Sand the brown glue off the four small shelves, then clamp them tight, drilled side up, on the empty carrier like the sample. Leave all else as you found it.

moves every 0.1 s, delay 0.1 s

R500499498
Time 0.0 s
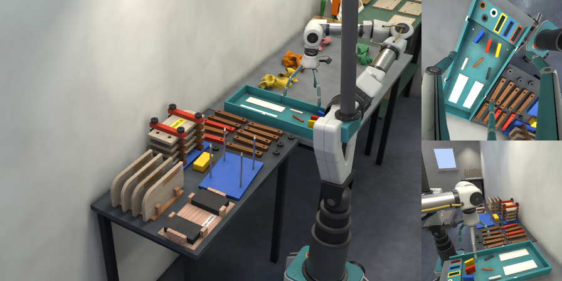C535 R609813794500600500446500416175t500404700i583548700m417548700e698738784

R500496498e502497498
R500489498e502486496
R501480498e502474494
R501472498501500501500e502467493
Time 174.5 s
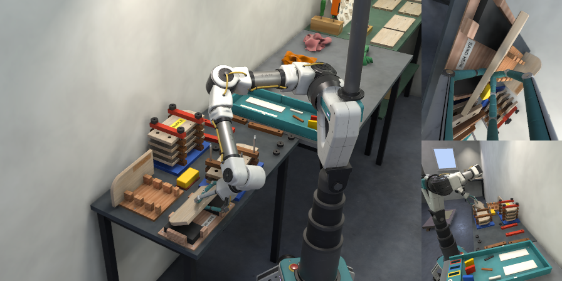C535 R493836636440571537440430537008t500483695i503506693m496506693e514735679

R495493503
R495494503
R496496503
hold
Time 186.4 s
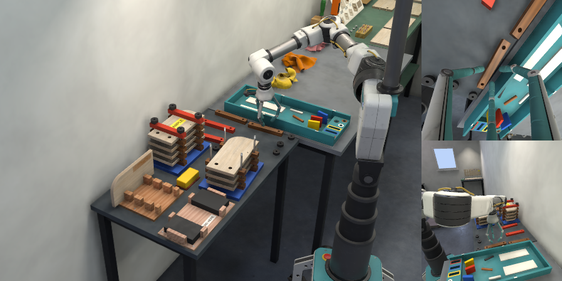C535 R565845787510598518546479587041t500473699i523514699m477514699e632743812

hold
R501499499
hold
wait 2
R501504500
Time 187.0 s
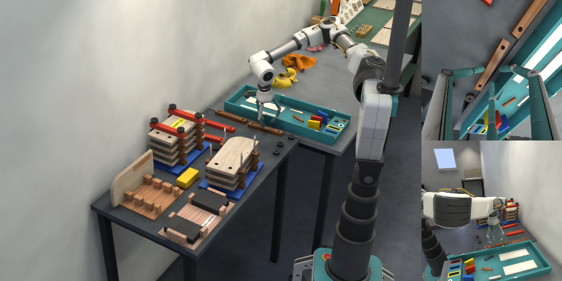C535 R565846788510598518545479587041t500473699i523514699m477514699e633743812

R502511501
R502518503
R502521503t500502500i499499500m502499500
R502517503t500508500i494496500m507496500
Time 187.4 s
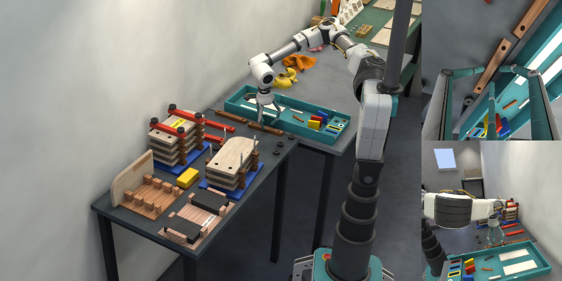C535 R566851789510598518545479587041t500473699i523514699m477514699e632745812

R502512502t500511500i491494500m510494500
R501506500t500510500i491494500m509494500
Rt500505498i495496498m506495498
R501500500t500512495i487490494m513490494
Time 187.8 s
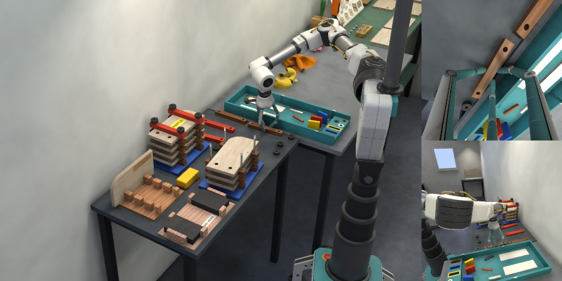C535 R566854789509598518545479587028t500479700i516512700m484512700e632746812

R501496499t500518493i480486490m521485490
R498486493499500500500m519486491
R494475485498500501500t500521494i484486493m516486493e500492500
R487463471497500502500i490487496m511486495e492486498
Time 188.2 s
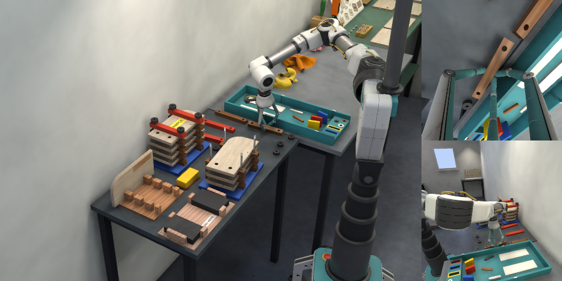C535 R565851788509598517546481587017t500479699i507510695m493510696e632745812

R481457458497499502500i491487496m509486495
R477457449496499502500
R476459446496499502500i491486495m509485494
R476461445496499502500
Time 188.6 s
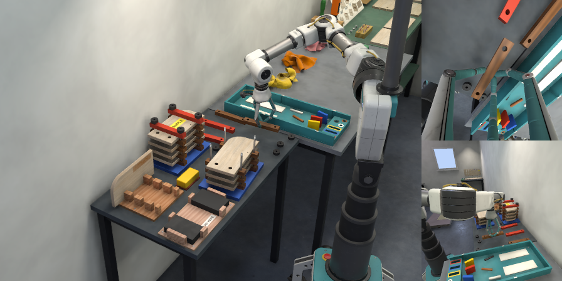C535 R558837772506599513545486588017t500478699i507510696m493510697e624740810

R475462444496499502500t500521493i492485495m508485494
R475462444496499502500
R475463445495500502500i493485495m507484495e468484483
R475463445495500502500
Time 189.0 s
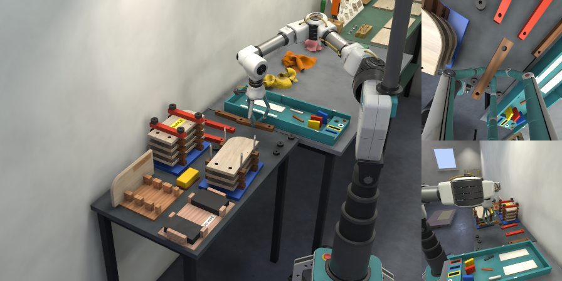C535 R549824753504600508544491589017t500478699i507509696m493509696e611735804

R475463445495499502500
R475463445496499502500
R477464447496499502500t500522493i493484495m506484495
R480468453496500502500
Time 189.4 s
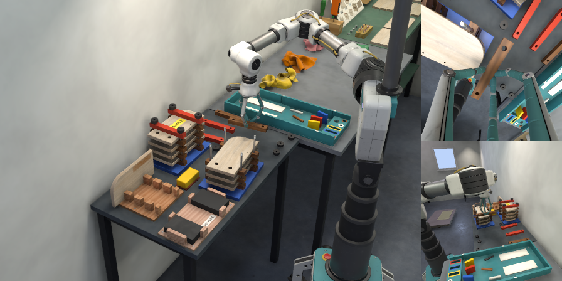C535 R540812733502600503544496590017t500478699i507509696m493509696e599729795

R484474462497500502500
R490484476i494484496m505483496
hold
R500497496499500501500
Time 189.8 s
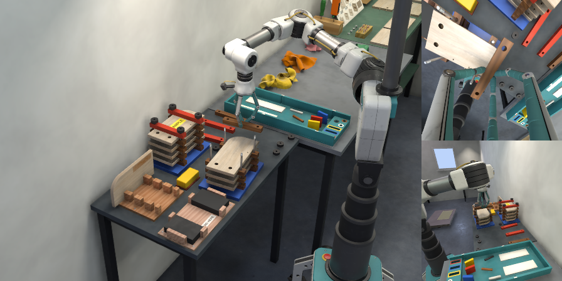C535 R535805723501600501544499590017t500477699i507508697m492508697e593726790

R501498499t500522493i488489493m513489493
hold
hold
Ri490487495m511487494
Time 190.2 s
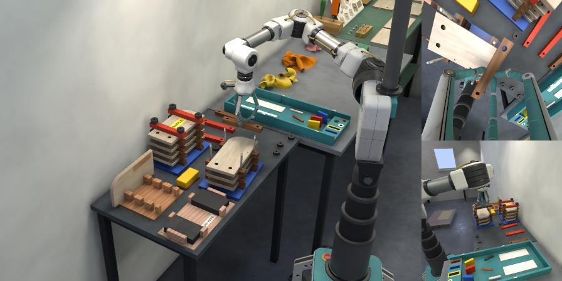C535 R535805723500600500544500590016t500478699i505509696m494509696e594727790

Ri490488495m511487494
hold
hold
hold
R498499493e497497497
